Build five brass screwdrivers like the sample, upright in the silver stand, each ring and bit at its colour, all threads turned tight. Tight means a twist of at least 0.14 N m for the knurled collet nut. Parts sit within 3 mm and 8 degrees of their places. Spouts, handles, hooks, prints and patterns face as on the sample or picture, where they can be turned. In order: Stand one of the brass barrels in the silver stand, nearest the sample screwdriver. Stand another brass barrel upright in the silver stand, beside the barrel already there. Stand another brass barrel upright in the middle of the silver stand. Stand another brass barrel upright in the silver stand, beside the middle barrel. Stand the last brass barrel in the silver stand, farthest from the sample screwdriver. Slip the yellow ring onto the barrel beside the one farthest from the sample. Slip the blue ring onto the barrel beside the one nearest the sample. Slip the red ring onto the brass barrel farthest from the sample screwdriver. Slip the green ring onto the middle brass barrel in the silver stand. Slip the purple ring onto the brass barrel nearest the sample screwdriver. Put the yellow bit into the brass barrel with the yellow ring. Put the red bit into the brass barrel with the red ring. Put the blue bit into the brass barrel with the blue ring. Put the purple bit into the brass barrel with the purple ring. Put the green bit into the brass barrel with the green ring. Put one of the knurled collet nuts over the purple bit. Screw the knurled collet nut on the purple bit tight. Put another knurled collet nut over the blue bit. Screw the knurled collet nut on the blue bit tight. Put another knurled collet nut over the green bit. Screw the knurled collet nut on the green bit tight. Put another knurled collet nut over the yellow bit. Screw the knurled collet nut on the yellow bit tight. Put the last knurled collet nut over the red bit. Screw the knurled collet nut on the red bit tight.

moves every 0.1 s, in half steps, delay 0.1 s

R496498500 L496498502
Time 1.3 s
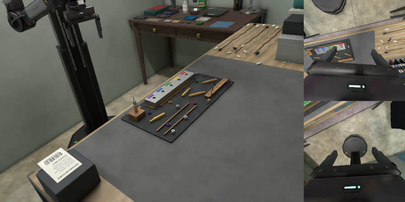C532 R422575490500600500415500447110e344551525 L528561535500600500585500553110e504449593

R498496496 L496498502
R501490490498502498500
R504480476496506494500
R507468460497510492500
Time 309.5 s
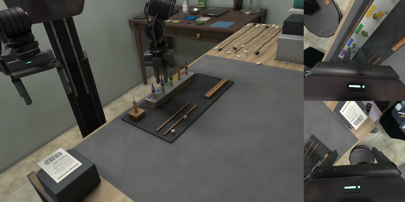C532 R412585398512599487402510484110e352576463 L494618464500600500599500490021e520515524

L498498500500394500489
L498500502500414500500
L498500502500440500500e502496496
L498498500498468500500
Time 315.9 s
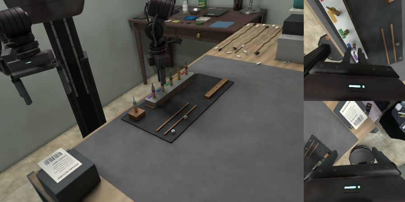C532 R412585398512599487402510484110e352576463 L494618464500600500541500409021e520514524

L498498502500392500500
L498498502500392500500
L498498500500392500500
L498500502500392500500e501498492
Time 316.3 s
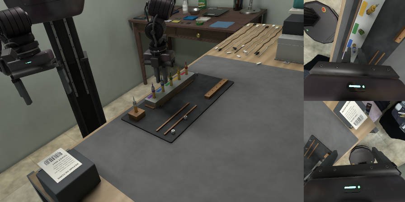C532 R412585398512599487402510484110e352576463 L494618464500600500595500469021e520515525

L498498500500390500500
L498496500500396500490
L496500504500414500500
L496500502500438500500
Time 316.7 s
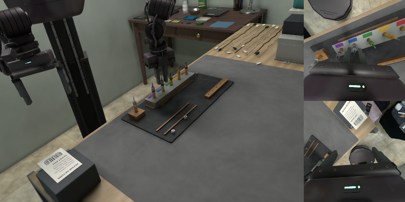C532 R412585398512599487402510484110e352576463 L494618464500600500588500548021e520514524

L498498500500468500500
L498498500500490500497
hold
hold
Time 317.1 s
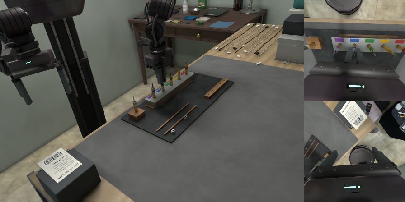C532 R412585398512599487402510484110e352576463 L494618464500600500570500572012e520515524

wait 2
L498498502498528500500
L498498502498558500500
L498498502500578498500
L498498502500590498500
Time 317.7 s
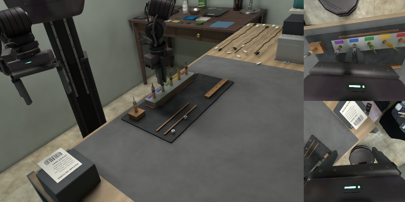C532 R412585398512599487402510484110e352576463 L494618464500600499584501555011e520514524

L498498502500596500500
L498498502500598500500
L498498502500598498500
L498498502500598498500
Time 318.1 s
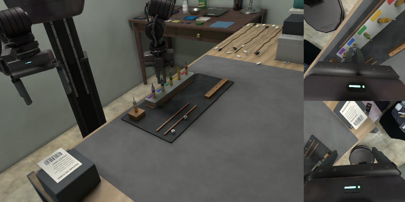C532 R412585398512599487402510484110e352576463 L494618464500600500599500486011e520515524

L498498500500596500500
L498498500500594500500
L498498500500580498500
L498498500500562498500
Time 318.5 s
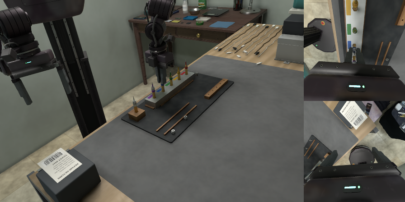C532 R412585398512599487402510484110e352576463 L494618464500600500564500423011e520515524

L498498500500534500500
hold
hold
L500498500498532500500
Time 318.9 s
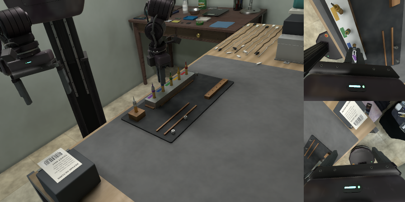C532 R412585398512599487402510484110e352576463 L494618464500600500540500408012e520515524

L500498500498562500500
L498498500500568498500
L498498500500562498507
L498498500500538500500
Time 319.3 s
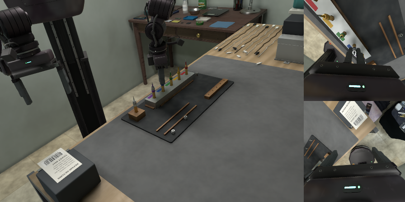C532 R412585398512599487402510484110e352576463 L494618464500600500505500400012e520515524

hold
hold
L498498502498500500500
hold
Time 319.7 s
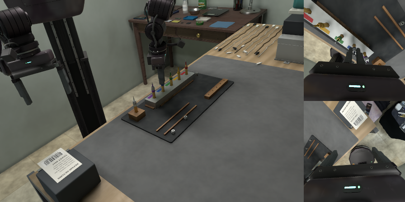C532 R412585398512599487402510484110e352576463 L494618464500600500488500401012e520515524

hold
hold
L498498502500500500490
hold
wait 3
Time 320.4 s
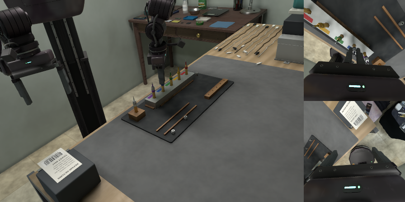C532 R412585398512599487402510484110e352576463 L494618464500600500488500401012e520514524

hold
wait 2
L498498504500508498500
L497500508500524498500
L499500510500540500500
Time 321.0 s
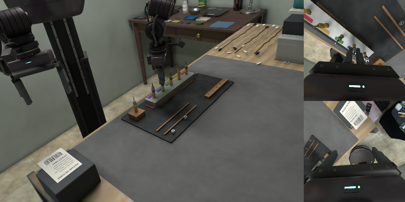C532 R412585398512599487402510484110e352576463 L494618464500600500486500401011e520514524

L499500508502552500500
L499500508502560498500
L499500508502568498500e502496494
L499500508502566500500
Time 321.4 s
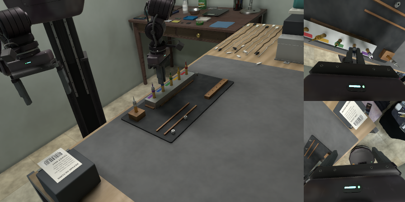C532 R412585398512599487402510484110e352576463 L494618464500600499451499413011e520514525

L499500508502554500500
L506500506502544498500
L512500505502542498500
L516500505502550498500
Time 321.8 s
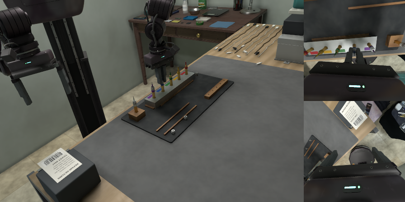C532 R412585398512599487402510484110e352576463 L494618464500600499420499440011e520513525

L516500505500566498500
L514500505500582496500
L512500505500592496500
L510500505500596496500
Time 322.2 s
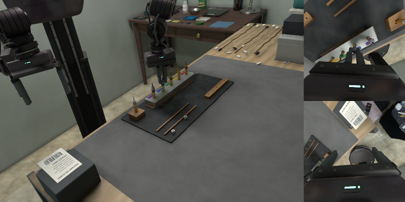C532 R412585398512599487402510484110e352576463 L495618464498600499401498486011e520513525

L510500505500600494500
L512500505500602494500
L514500505500602496500
L514500505500592496500
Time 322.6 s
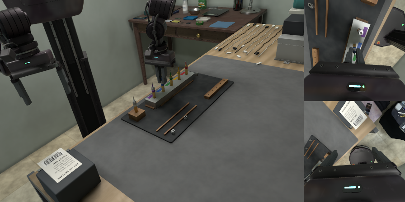C532 R412585398512599487402510484110e352576463 L494618464499600499418499557011e520513525

L512500505500572496500
L508500503500542496500
L502500500500508496500
L498498500500486496510
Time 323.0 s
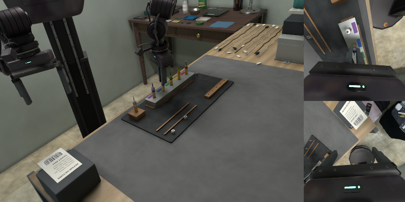C532 R412585398512599487402510484110e352576463 L495618464499600499458500591011e520513525

L494498498500478498500
L492498497500482498500
hold
hold
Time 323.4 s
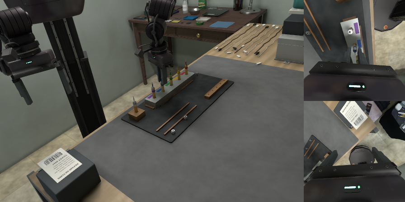C532 R413585398512599487402509484110e352576463 L494618464500600500447500585021e520514524

L496498502500500500500
L498498502
hold
hold
hold
